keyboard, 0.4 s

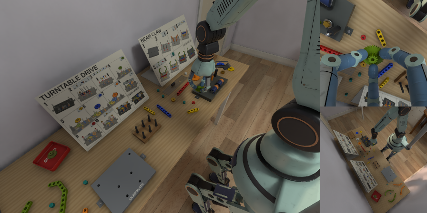R 153 480 519, -1 100 0, -63 0 -78, 24, tips 0 -20 146, 19 9 146, -17 9 146. Base. Camera 1355, -5 76 65, 100 6 0

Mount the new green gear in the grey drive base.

> x15 B -1 -65 0.3
